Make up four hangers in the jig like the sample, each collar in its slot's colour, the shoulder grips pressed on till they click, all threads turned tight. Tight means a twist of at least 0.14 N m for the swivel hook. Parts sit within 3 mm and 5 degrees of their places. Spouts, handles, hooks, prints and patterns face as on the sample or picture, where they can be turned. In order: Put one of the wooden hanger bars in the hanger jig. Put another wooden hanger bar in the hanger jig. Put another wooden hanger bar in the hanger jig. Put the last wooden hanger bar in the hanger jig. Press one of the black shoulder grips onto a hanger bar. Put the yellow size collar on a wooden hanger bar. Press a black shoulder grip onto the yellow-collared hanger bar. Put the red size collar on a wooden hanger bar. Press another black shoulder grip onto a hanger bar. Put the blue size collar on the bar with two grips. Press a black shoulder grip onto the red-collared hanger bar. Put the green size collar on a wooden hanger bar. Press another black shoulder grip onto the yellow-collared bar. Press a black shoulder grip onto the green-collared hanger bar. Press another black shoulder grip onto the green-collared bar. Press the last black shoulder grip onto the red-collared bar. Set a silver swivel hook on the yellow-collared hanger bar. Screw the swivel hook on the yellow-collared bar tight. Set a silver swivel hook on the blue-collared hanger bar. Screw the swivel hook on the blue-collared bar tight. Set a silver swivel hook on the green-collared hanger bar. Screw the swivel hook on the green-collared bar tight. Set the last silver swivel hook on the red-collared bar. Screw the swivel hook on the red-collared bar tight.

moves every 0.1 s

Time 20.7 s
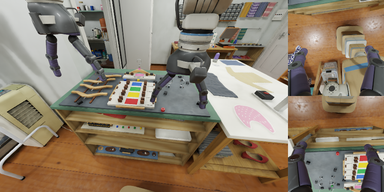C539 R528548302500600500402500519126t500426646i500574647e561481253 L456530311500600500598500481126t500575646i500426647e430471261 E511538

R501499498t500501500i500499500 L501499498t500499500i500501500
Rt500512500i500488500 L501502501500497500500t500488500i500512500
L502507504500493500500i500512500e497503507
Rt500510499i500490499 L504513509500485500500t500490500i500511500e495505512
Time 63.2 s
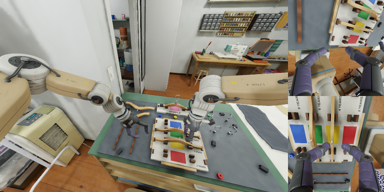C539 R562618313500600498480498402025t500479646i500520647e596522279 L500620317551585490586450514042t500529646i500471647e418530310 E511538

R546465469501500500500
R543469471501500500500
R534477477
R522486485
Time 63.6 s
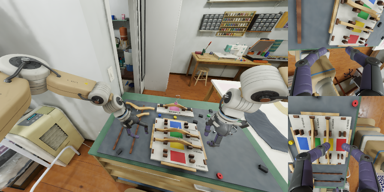C539 R578606303499600501480501402025t500479646i500520647e613513267 L499620317551585490586450514042t500529646i500471647e417530310 E511538

R511493492
hold
hold
hold
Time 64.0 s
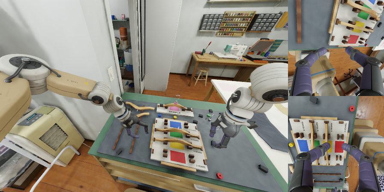C539 R581604301500600500480500402025t500479646i500520647e615512264 L499620317551585490586450514042t500529646i500471647e418530310 E511538

hold
hold
R499499499
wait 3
B500500497
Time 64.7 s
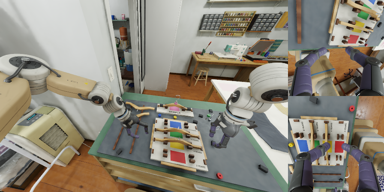C539 R581604301500600500480500402025t500479646i500520647e615512265 L499620317551585490586450514042t500529646i500471647e418530310 E511538

B498502487
B496504472
B494506456
B493507444
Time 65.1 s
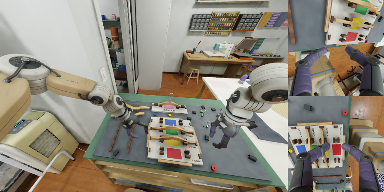C539 R581604301500600500480500402025t500479646i500520647e615512267 L499620317551585490586450514042t500529646i500471647e416530309 E511538

B492508435
B491509427
R499499499 B490510423
B490510425
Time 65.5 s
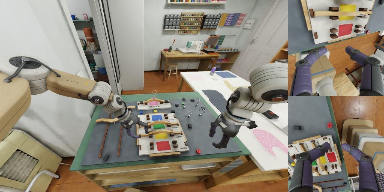C539 R581604301500600500480500402025t500479646i500520647e614512268 L499620317551585490586450514042t500529646i500471647e416530308 E511538

B491510426
B492509432
B493508442
B494506456
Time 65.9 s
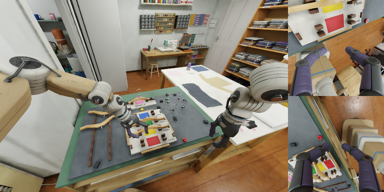C539 R581604302500600500480500402025t500479646i500520647e614512267 L499620317551585490586450514042t500529646i500471647e417530309 E511538

B496504471
B498502485
hold
hold
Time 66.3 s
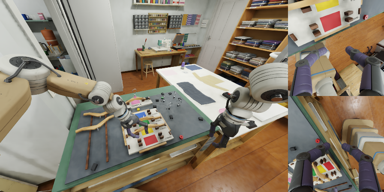C539 R581604302500600500480500402025t500479646i500520647e615512265 L499620317551585490586450514042t500529646i500471647e418530310 E511538

hold
hold
L490500501499498501500
L479502506497494503500
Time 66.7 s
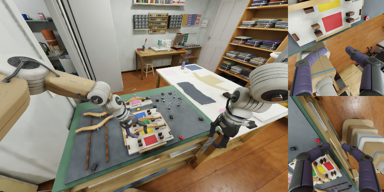C539 R581604301500600500480500402025t500479646i500520647e615512265 L497621317550586490586451516042t500529646i500471647e417530310 E511538

L463505512494486507500
L450507517490478511500e475504493
L444508518489473512500
L441509519489471513500
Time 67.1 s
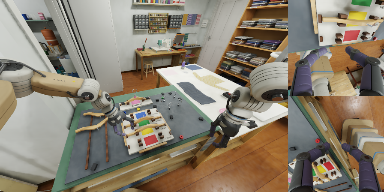C539 R581604301500600500480500402025t500479646i500520647e615512265 L476624325541591493581468549042t500529646i500471647e407531307 E511538

L443508519490472513500
L443509519491471513500
L442510519493470513500e486509494
L442510519494469513500e488508495
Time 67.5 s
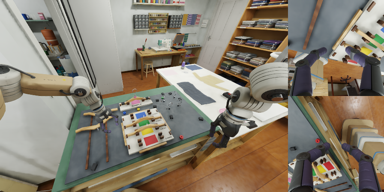C539 R581604301500600500480500402025t500479646i500520647e615512265 L452629333527596495557488581042t500529646i500471647e399533304 E511538

L444510518495470512500
L444511519496470512500
L444512519497470512500e498512500
L443512519498469512500
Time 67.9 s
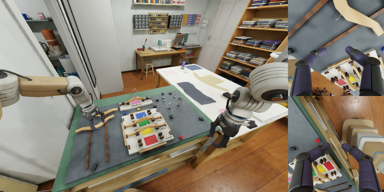C539 R581604301500600500480500402025t500479646i500520647e615512265 L428634342513599497518500598042t500529646i500471647e396536302 E511538

L445513518500470512500
L450514517501473511500
L465513512501483507500
L479511507501491504500
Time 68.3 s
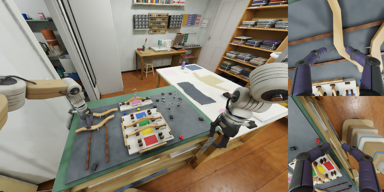C539 R581604301500600500480500402025t500479646i500520647e615512265 L410640348502600499485501599042t500529646i500471647e397541302 E511538

L491505502
L498500500
hold
hold
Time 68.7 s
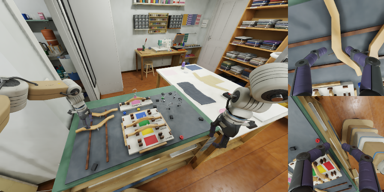C539 R581604301500600500480500402025t500479646i500520647e615512265 L408641349500600500484500599042t500529646i500471647e397542303 E511538

hold
hold
hold
L502498498
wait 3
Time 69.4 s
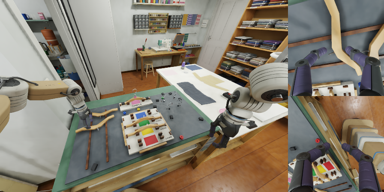C539 R581604301500600500480500402025t500479646i500520647e615512265 L409641349500600500484500599042t500529646i500471647e397542303 E511538

L501505499
L501513500
L501521500500501500500
L501523499
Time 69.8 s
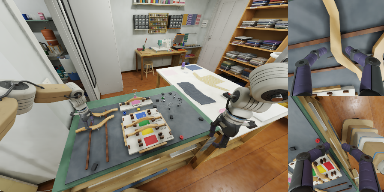C539 R581604301500600500480500402025t500479646i500520647e615512265 L409648349500600499485501599042t500529646i500471647e400546304 E511538

L501520499
L501512499
hold
L501500498
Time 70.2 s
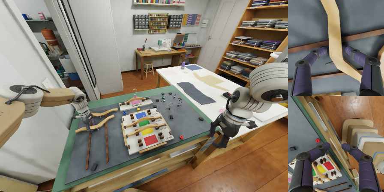C539 R581604301500600500480500402025t500479646i500520647e615512265 L409653349500600500485501599042t500529646i500471647e402550304 E511538

hold
hold
Lt500494500i500507500
L500499498t500497499i500505499
Lt500488497i500517495
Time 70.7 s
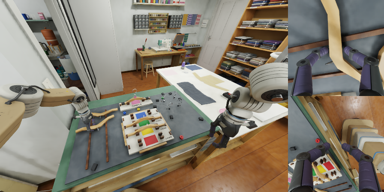C539 R581604301500600500480500402025t500479646i500520647e615512265 L409653349500600500485500599034t500526646i500476647e402550304 E511538

Lt500495500i500506500
Lt500502501i500499501
Lt500492498i500513496
Lt500482492i500528487
Lt500474488i500535480
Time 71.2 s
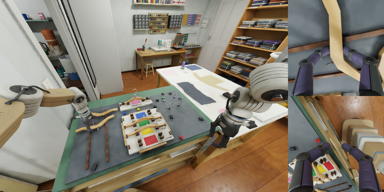C539 R581604301500600500480500402025t500479646i500520647e615512265 L409653349500600500485500599024t500522645i500481646e402550304 E511538

R499499499500501500500t500499500i500501500 L501497499i500534482
R494499502500504502500 L501491499t500475489i500535481
R487499507501510505500 L504483498501499500500
R478499512501519510500 L520475493500496497500
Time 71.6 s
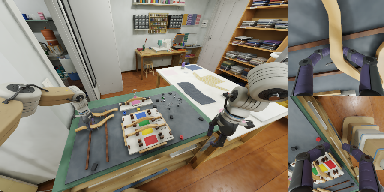C539 R578604303497600500474499404026t500478646i500521647e615513266 L409651349500600500484500599023t500521645i500482645e400548304 E511538

R472499516500527514500 L538470488498493493500
R469500517498532517500 L550470485497490490500
R468500518497533518500 L554475484496488489500
R468500518495532518500 L556478483495487488500
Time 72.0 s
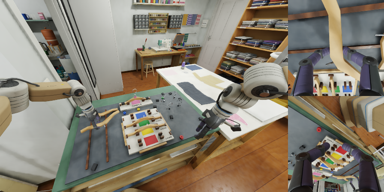C539 R565605311476597503438487423026t500478646i500521647e616520268 L427640344512599498472505596023t500521645i500482645e397543303 E511538

R468500518494532519500 L558480483495487488500e505496504
R468500518492531519500 L557482483494487488500e507499505
R467500519490531520500 L558482483494487487500
R467500518488530520500 L558483483493488487500
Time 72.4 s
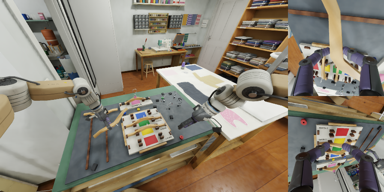C539 R550605319454588508417460460026t500478646i500521647e616530270 L451633338529595495456518588023t500521645i500482645e398543303 E511538

R468500518486528520500 L556483484493488488500
R468500517485526520500 L557484483492488488500
R470500516485524518500 L557484483492488488500
R477499512489517513500 L557485483491489488500
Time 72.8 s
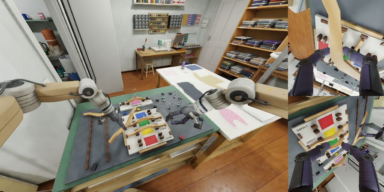C539 R537605327435575511424435502026t500478646i500521647e614541273 L475626332546589492446535577023t500521645i500482645e402547305 E511538

R483499509493510509500e491509506 L558485483491489488500
R491499504e494503504 L558486484490489488500e521511507
R497499500500502501500 L556486484490489489500
L555486484490490489500
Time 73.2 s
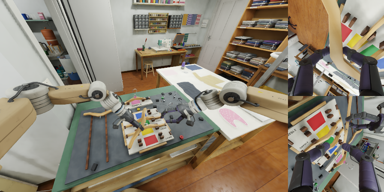C539 R532605330431571513430430513026t500478646i500521647e612543274 L500620325561579488442554562023t500521645i500482645e410551308 E511538

L551487485491492490500
L539491488494494493500
L526494491497497496500
L511496496
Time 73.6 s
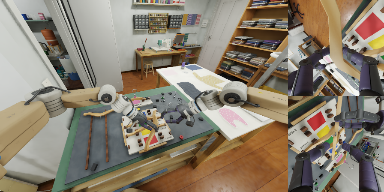C539 R532605330431571514430430513026t500478646i500521647e612544274 L517617321569571487443565551023t500521645i500482645e417556309 E511538

L503498498
hold
L499498499500500500500
B500500501
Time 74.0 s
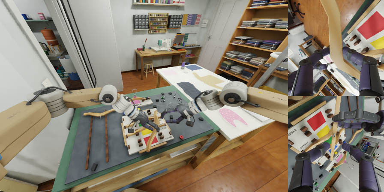C539 R532605330431571514430430513026t500478646i500521647e612544274 L518616321570571487444565551023t500521645i500482645e418556309 E511538

L499499499 B500503511
B499507528
B498511545
B498512552
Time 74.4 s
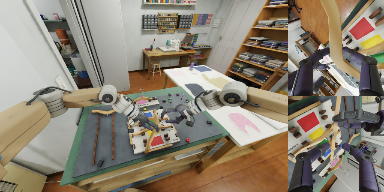C539 R532605330431571514430429513026t500478646i500521647e613544272 L517616321569571487443565551023t500521645i500482645e420556311 E511538

B499511548
B499508534
hold
R503499498500500501500
